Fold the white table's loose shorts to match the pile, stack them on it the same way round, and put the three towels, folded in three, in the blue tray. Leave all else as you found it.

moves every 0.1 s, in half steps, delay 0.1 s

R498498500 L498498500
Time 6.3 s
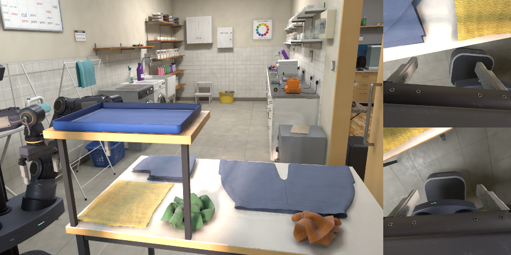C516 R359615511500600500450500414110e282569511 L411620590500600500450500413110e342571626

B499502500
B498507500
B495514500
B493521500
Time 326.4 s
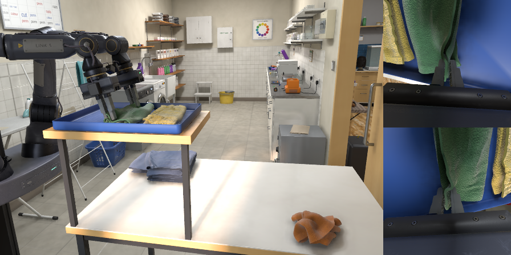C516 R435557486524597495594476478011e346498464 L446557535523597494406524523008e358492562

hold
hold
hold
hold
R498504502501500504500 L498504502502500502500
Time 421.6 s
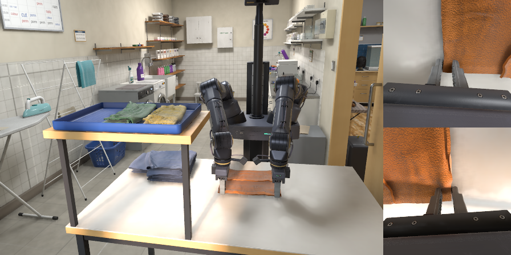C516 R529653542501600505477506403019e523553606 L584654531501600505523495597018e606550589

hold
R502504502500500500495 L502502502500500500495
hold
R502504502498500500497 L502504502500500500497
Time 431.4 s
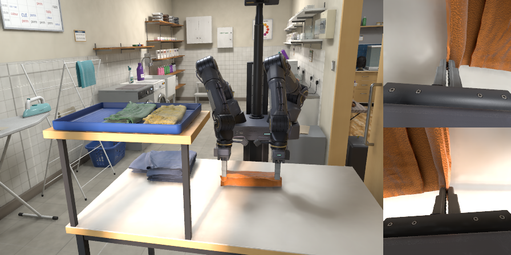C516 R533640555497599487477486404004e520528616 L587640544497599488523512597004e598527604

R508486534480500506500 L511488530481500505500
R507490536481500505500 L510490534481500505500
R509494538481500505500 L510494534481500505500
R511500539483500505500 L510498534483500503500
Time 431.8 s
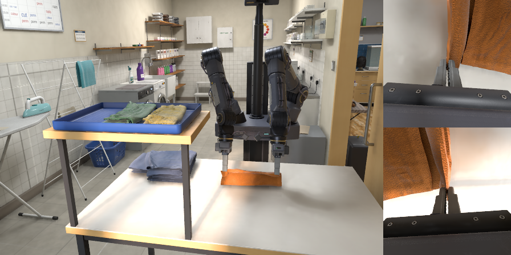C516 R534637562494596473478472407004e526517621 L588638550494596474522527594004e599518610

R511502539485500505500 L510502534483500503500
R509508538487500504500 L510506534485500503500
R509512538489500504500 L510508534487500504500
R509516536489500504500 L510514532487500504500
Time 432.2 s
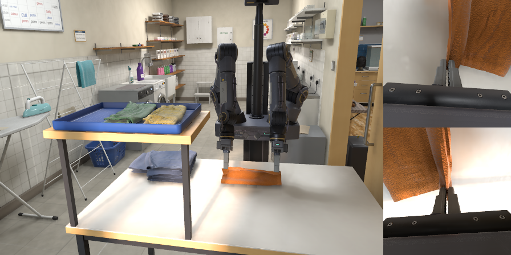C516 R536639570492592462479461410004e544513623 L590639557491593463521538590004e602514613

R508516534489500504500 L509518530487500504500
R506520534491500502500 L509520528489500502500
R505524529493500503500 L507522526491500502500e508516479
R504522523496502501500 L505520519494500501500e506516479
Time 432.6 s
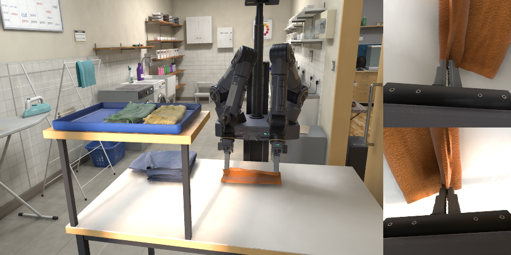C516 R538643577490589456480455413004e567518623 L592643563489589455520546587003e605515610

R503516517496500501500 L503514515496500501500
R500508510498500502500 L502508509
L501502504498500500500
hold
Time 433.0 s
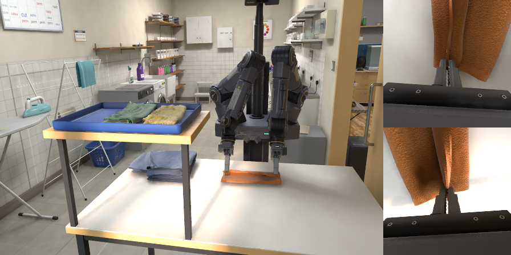C516 R538646580489588454480453414004e576524622 L592646566489588453520548585003e606517606

R500498502
R500498502500500500490 L502498500500500500490
R500500508502500500500
R503500515504500499500 L502498502502500498500
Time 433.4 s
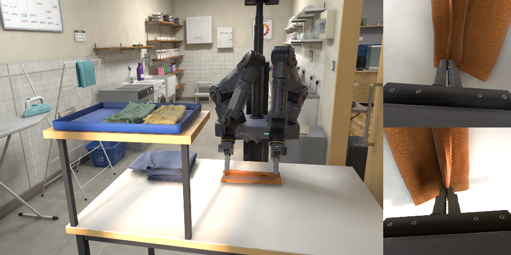C516 R538646580489588454480453414004e576524622 L592646566489588453520548585003e606517607

R503500519504500499500 L501500504504498499500
R503500519504500499510 L501498504504498499511
R502498513504500499500 L502496502504500499500
R500496508504500501523 L501494504504500499523
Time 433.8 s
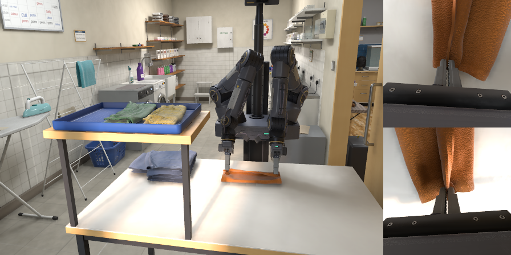C516 R539646583490590457480456412003e574522622 L592646566489589456520545587003e605517607

R501492506504500501500 L503492507504500499500
R503490507504500499519 L502490509505500497526
R503490507507500497500 L502490513507500497500
R504492509509500498506 L499490516507500497506
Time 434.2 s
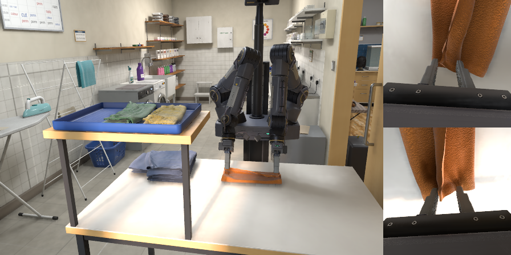C516 R539645584491592461480460411034e571519623 L593644567491591459521542589034e605515609

R506492511511500498500 L502492523511500498500
R506492513513500496504 L504492531513500498504
R505496515513500496500 L506496534513500496500
R507498516513500496503 L506502534513500496503
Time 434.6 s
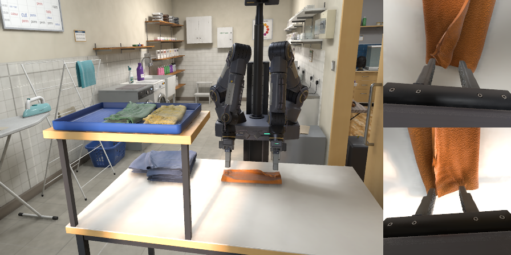C516 R540643586493595468479468408044e560514624 L593643572492594467521534592044e604513613

R507502516513500496500 L504506531515500497500
R506504513511500498500 L505506527515500497500
R506506511509500498500 L502506523513500496500
R506504509509500498500 L501506516509500498500
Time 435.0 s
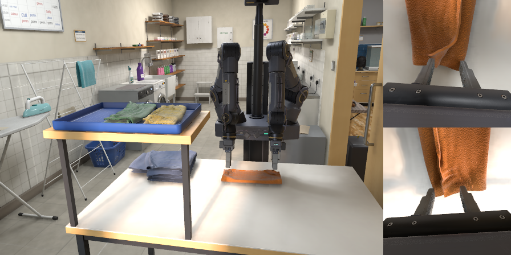C516 R542644589494597477479476405047e548512624 L594644578495597477522524595047e602512615

L500504508504500499500
hold
R502500502
hold
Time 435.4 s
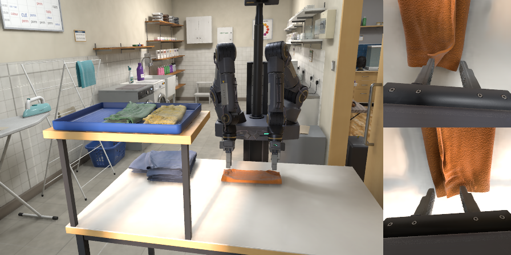C516 R542645590495598480478479405047e543512623 L594645579495598480522521595047e601513615

hold
L498492500502500500500
L497484495504500499503
L496482491504500499500
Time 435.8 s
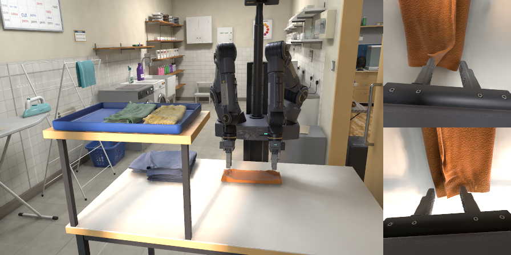C516 R542645590495598480478479405047e543512623 L593644579495598481522520596047e601512615

L494482491504500499500
L494484487504500499500
L492486486507500497500
L492490486507500497500
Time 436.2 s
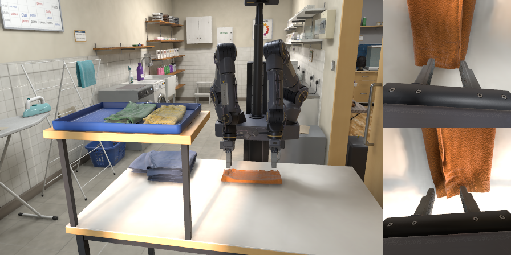C516 R542645590495598480478479405047e543512623 L592641576496599484522516596047e600511618

L494492489506500499500e489508502
L500494492
L500498498
hold
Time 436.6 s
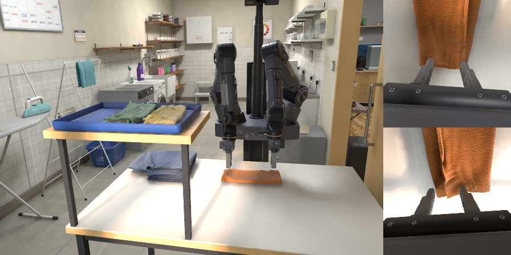C516 R542645590495598480478479405047e543512623 L591639574497599488522512597050e598512619

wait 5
L500500502
hold
hold
L500498502
hold
hold
R502500500502500500500 L502504509
R502504500504500499503 L503510515
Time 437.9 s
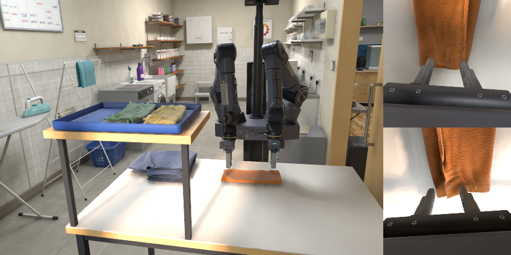C516 R542645590495598480478479405047e543512623 L591640574497599488522512597050e598512619

R502506500506500499500 L504514521
R504508501506500499500 L504514523
R506508501507500497500 L504518521
R504508501507500497500 L505520519
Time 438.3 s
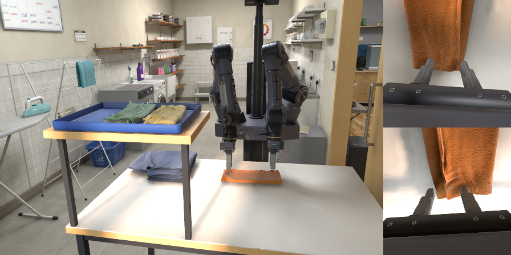C516 R543646590496599484478483404050e538514622 L591642578497599488522512597050e598513618

R502510498504500499500 L503524515
R504514499504500499500 L502526511
R504516501 L503528507
R502518502 L500526502
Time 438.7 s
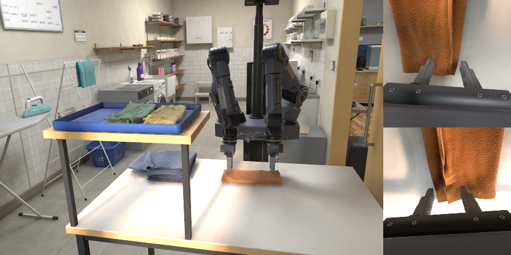C516 R543649589497599488478488403050e534517620 L592648581497599488522512597050e597516615

R502518500 L500524502
R502514500 L502518500
L502510500
hold
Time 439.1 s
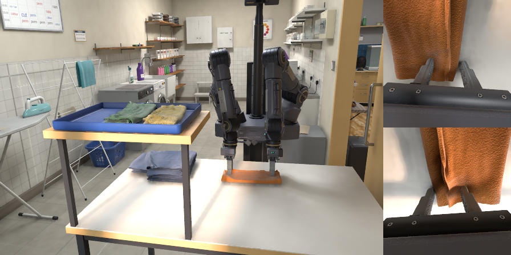C516 R543652589497599488478488403050e535520618 L592653581497599488522512597050e597520611

hold
R502504502500500500495 L502502500500500500495
hold
hold
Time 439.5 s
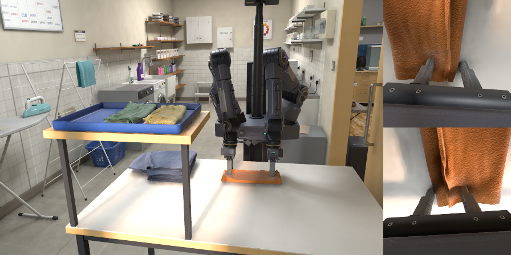C516 R543652589497599488478488403050e536520618 L592653581497599487522513597050e597520611

hold
hold
R502504502502500500495 L501502504502500498495
hold
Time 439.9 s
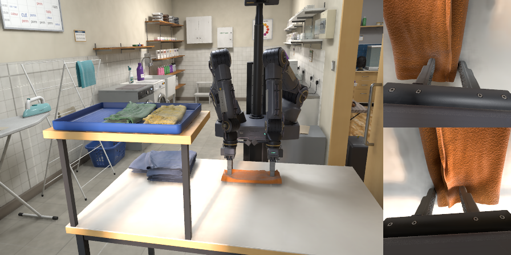C516 R543652589497599488478487403041e536520618 L592653580497599487522513597041e597520611

R501504504500500500496 L501504504502500498496
hold
hold
hold
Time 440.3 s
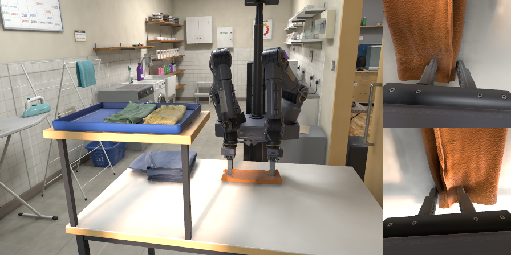C516 R543652589497599487478487403037e537519618 L592653580498599487522513597037e597520611

R501504504502500500495 L503504505502500500495
hold
R501504506502500500495 L503504505502500500495
hold
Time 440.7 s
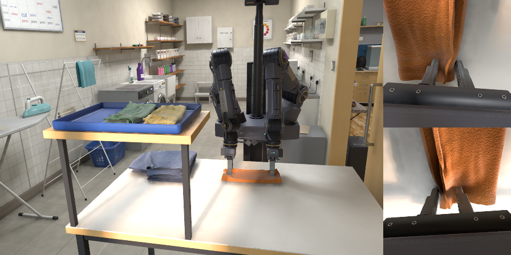C516 R544652589497599487478487403028e537519618 L592653580497599487522513597028e597520611

R501504506502500500496 L503504507502500498496
hold
R501504506502500498495 L503504507502500498495
hold
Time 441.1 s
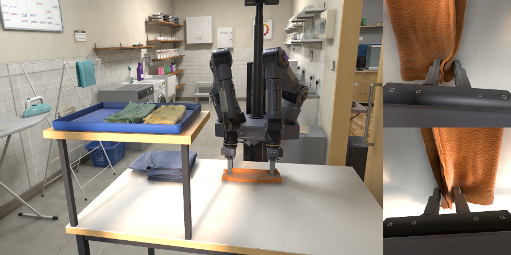C516 R544652589497599487478487403021e537519618 L592653580497599487522514597021e597520611

R499506506502500500495 L503506505502500500495
hold
R501506506502500500495 L503504505504502499495
hold
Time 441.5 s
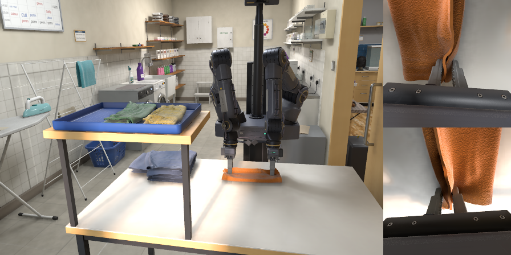C516 R544652589497599487478487403016e537519618 L592653580497599487522514597015e597519611

L503506505502500498496
hold
R499506504502500500495 L503506505502500500496
hold
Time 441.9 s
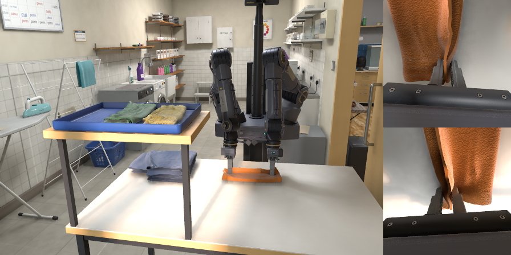C516 R544652589497599487478487403015e537519618 L592652580497599487523513597012e597519611

hold
R499492504 L502492502500498498500
R499476504502498500495 L502476500500496498497
R500452500500494498505 L501450496502494500497
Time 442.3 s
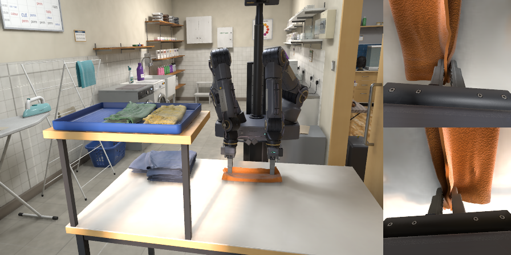C516 R543651589497599488478487403013e536519619 L592651580497599487522513597010e597519612

R501430496500494500505 L501428492500494500497
R501414494 L500416490e503450560
R504408491498498502505 L500408488498500500500e507452562
R502406488496500499500 L501406486498500502500e515452560
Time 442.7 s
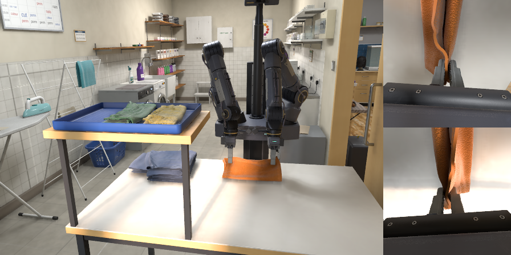C516 R544635588497599488481487403011e528510627 L592636578498599488519513597009e598510621

R502410488496502501500 L503410486496500501500
R503408486 L503410484
R503408486496500501500 L503408484496502499500
R502410488496502501500 L501410484496502499500
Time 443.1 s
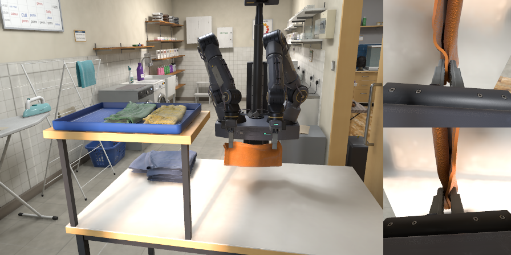C516 R544616585497599485480485403011e523501640 L592616575497599485519515597009e603500634

R502406488496502501500 L501408486496502501500
R504406489496502501500 L503406486496502501500e527476542
R504408491496500501500 L504406489494500501500
R502406490494500501500 L502406490494500501500
